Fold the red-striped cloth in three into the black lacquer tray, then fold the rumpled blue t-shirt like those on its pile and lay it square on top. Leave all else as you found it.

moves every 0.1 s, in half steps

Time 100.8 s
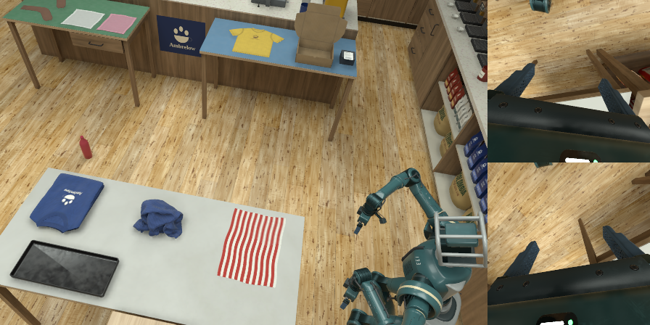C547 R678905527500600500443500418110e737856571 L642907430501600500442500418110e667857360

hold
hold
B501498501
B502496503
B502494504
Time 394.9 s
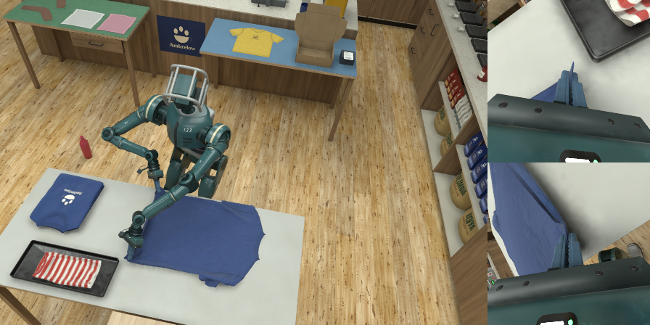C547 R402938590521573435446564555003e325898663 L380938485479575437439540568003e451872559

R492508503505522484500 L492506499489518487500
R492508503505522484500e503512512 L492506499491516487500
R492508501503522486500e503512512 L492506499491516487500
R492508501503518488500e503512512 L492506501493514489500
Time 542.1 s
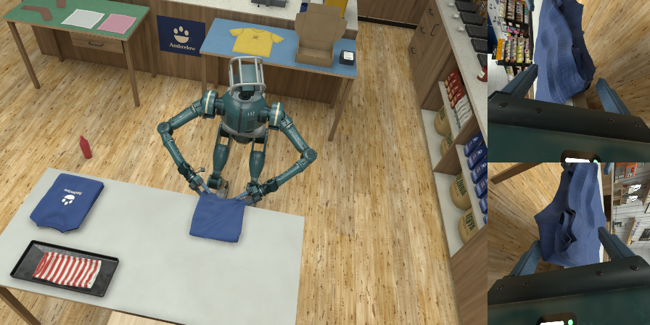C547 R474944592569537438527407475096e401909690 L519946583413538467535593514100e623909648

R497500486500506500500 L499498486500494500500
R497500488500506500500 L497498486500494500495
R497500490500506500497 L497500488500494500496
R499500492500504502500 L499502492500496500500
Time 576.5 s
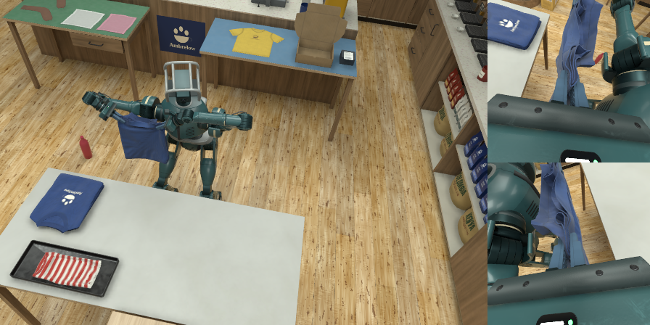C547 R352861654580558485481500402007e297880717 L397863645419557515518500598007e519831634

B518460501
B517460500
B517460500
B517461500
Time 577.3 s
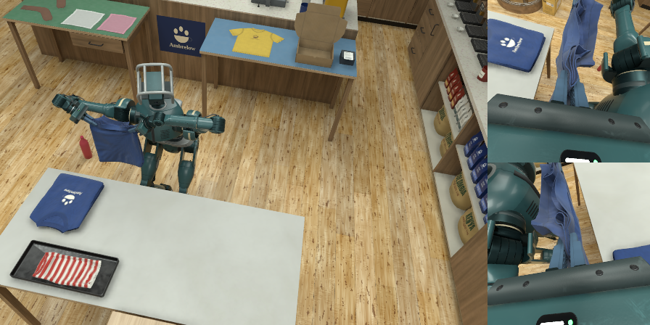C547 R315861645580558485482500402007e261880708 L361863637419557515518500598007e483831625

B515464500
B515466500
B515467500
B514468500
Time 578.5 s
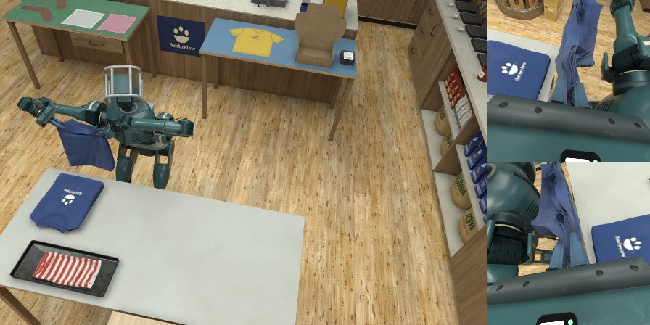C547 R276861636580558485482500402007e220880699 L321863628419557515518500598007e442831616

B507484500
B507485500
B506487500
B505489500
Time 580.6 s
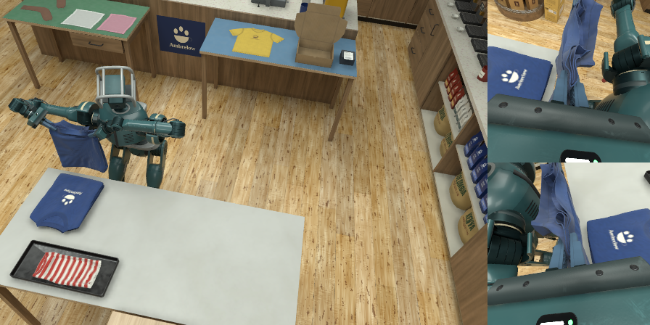C547 R267862633580558485482500402007e210880696 L312863625419557515518500598007e432832613

R502516498 L502514498
R502516498 L502516498
R500516500 L502514498
R500512500 L502512498
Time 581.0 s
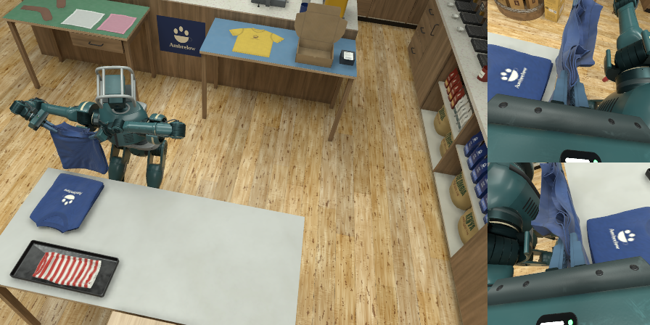C547 R267866633580558485482500402007e210881698 L313867625419557515518500598007e432832613

R502508500 L502510498
hold
L500500500
hold
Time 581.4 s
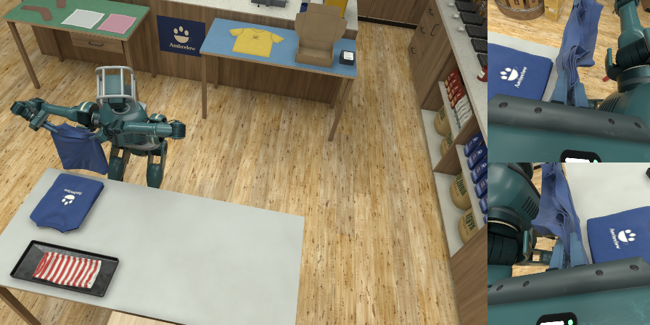C547 R268867633580558485482500402007e210881699 L313868625419557515518500598007e432833612

hold
B502500500
R500500500 B512500500
B528500500
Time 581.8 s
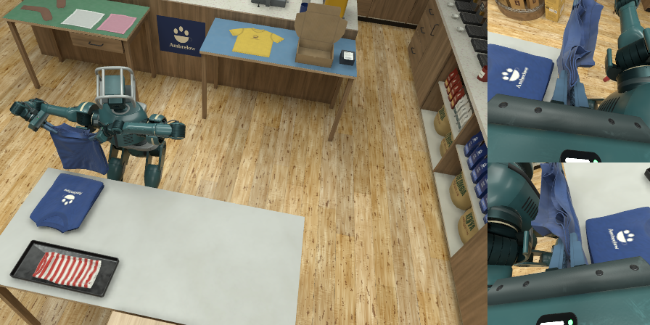C547 R267866631580558485482500402007e210881697 L312867622419557514518500598007e432833611

R498502494 B542500499
B547500499
B543500500
B532500500
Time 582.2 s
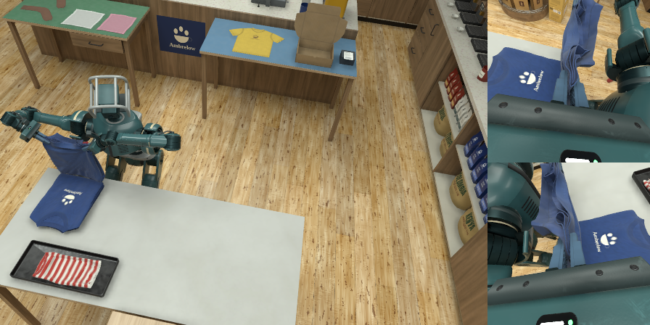C547 R264867613580558485482500402007e206881679 L309868604419557515518500598007e429833592

B514500500
hold
hold
hold
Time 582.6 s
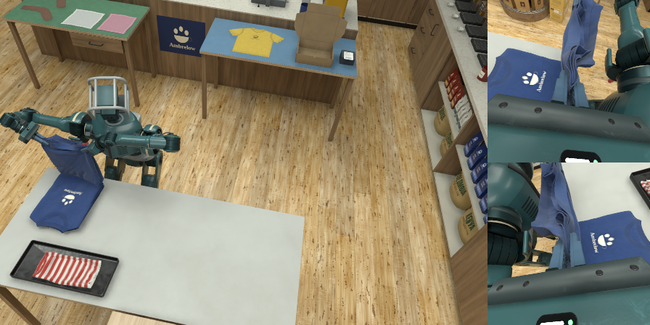C547 R263866610580558485482500402007e206881675 L308868601419557515518500598007e428833589

hold
hold
hold
L500500500
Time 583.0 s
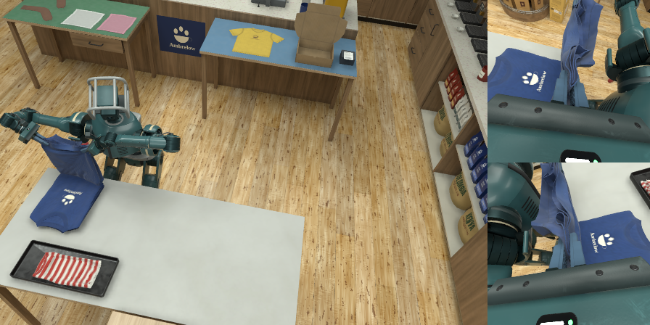C547 R263867610580558485482500402007e206881676 L308868601419557515518500598007e428833589

hold
hold
R500502498 L500502498
R500502496 L500502496
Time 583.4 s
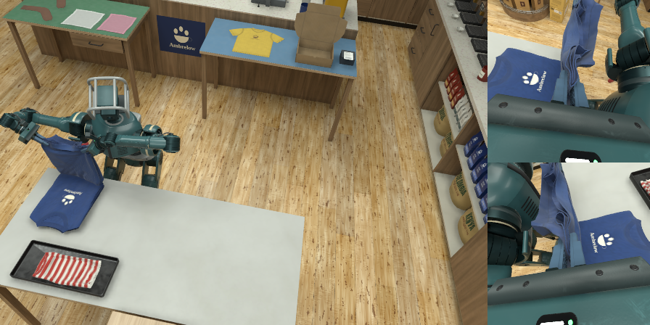C547 R263867609580558485482500402007e206881675 L308868601419557515518500598007e428833589

R498504494 L498504494
R497508490 L499506490
R497510488502502500500 L497510488502498500500
R497510486 L497510486
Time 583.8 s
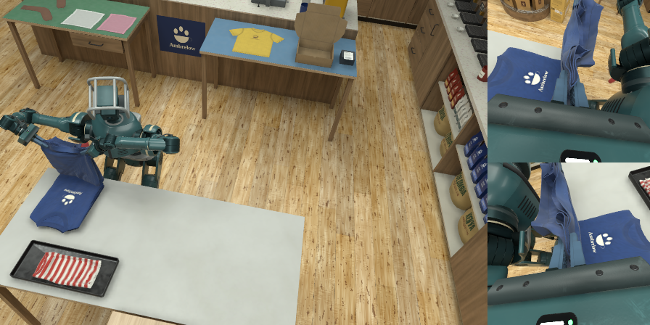C547 R263868607580558485481501402007e206881675 L308870599419557515517499598007e428834588

R497512484502502500500 L497512484
R497512482 L497512482502500498500
R497512482502502498500 L497512482
R495514482 L495512482502498500500
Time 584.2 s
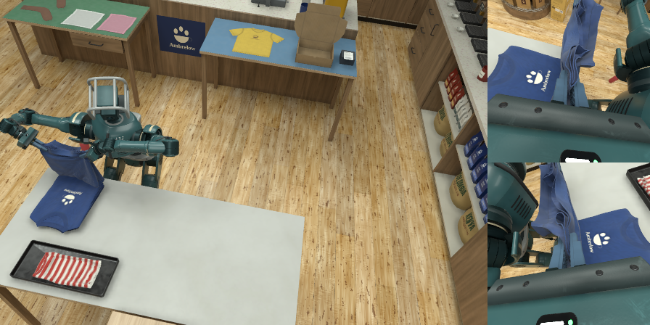C547 R262871603581557485480502402007e205881674 L307872595420558515517498598007e427836585

R495514482 L495514482
R495514482502502500500 L497514482502498500500
R497514482504502500500 L497514482504498498500
R497514482 L498514480
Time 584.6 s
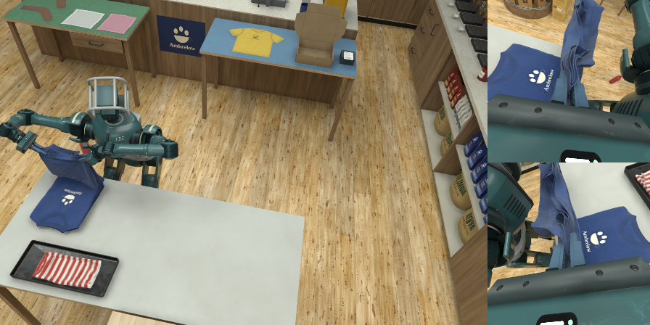C547 R261874600580557485479503402007e205880672 L306875591420557515516497599007e426838583

R496516480504500500500 L496516478
R496518478 L496516476504498500500
R494520475504502498500 L496518476
R494520473504502498500 L496520476504498500500
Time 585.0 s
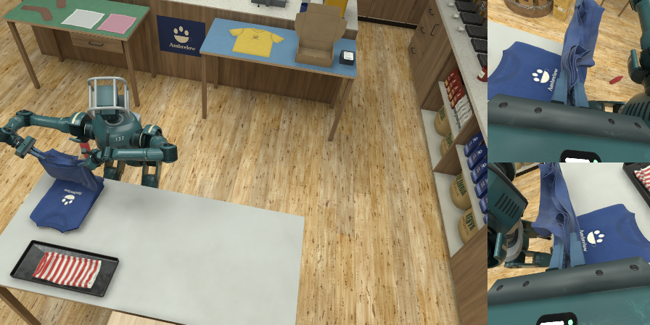C547 R260878594581557486479506402007e205879669 L305879586420557516515495599007e425841580

R494520473504502498500 L494520473504498498500
R496520474504502500500 L494520473506498498500
R496520476504502500500 L496520476
R496520476504502500500 L496520476504500498500
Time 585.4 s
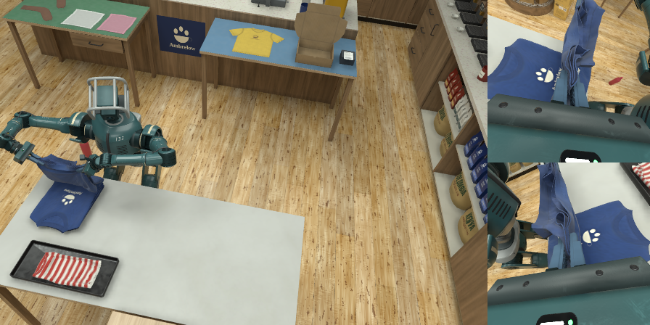C547 R259883588581558487478509403007e204879665 L304884580420557517515492599007e424845577

R496518480504502498500 L496518478504500498500
R496516480 L496516480504498500500
R495514484502500500500 L497512484502498500500
R497512488504500500500 L499510486
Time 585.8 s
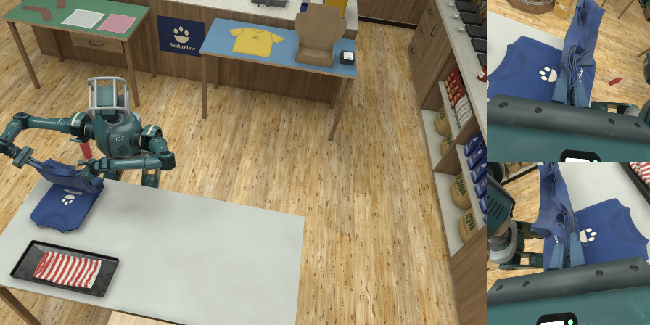C547 R258886584581557487478510403007e204878662 L303887576420557518514490598007e422849574

R499508490 L499508490502500500500
R498504494 L498504494
hold
R500500500 L500500500
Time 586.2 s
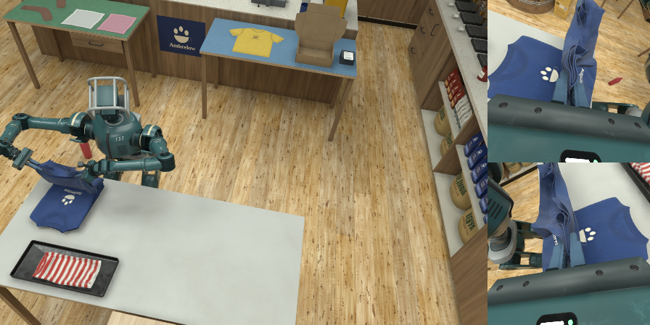C547 R258887583581557488478511403007e204878661 L303888575420557518514489598007e422850573

hold
hold
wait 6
R498502498 L500500498502498498500
R498502496502502500500 L498502494
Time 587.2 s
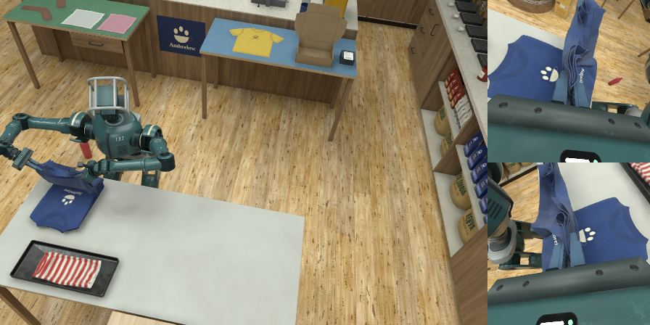C547 R258887583581557488477511403007e204878661 L303888575420557518513488598007e422850574

R499504492504502498500 L499506490504498500500
R497506488506502498500 L499508488506498500500
R497510484506502498500 L497508484506498498500
R497512482506502498500 L495510482506498498500
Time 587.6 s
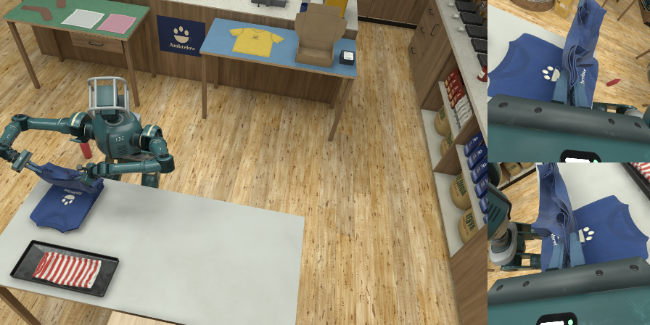C547 R257889580581557489476515404007e204878658 L303890572420557519512485598007e421852572

R496512478508502499500 L496510480508498499500
R496512478510504499500 L496510478510498499500
R496512478508504499500 L496512478510496499500
R496512476508504499500 L496512476508496499500e490508493
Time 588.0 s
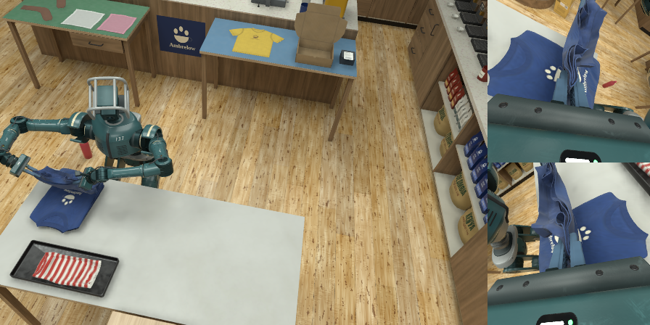C547 R257891576582557490474521406007e205877654 L302892567420557521510479597007e420856570

R496512476508504499500 L496512476508496499500
R494512477508504499500 L496512478508496499500
R496512480508502499500 L496512478508498499500
R496510480508502499500 L496510480508498499500
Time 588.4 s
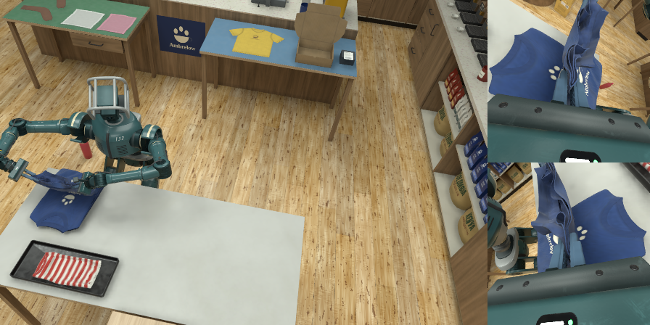C547 R256894570582556492473527408007e205877649 L301895562421556523508473596007e418858569

R497510482508502499500e503494482 L497508484506498498500
R497508488506502498500e503492488 L497506486504498498500
R499504492 L499504490504498500500
R498502494502502500500 L498502494504498500500
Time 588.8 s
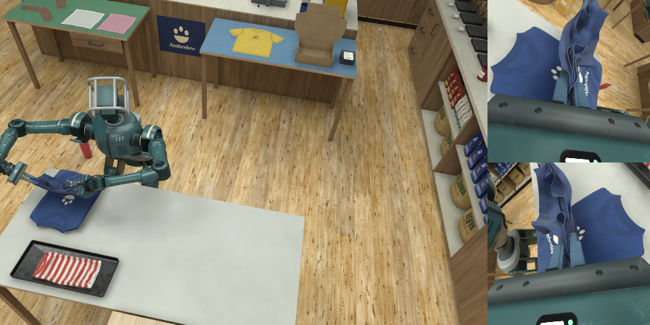C547 R255895568583556493472530409007e206876646 L300897559421556524507470595007e416860567

L500500496
R500500498
hold
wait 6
R500502498502500498500 L500502498502500500500
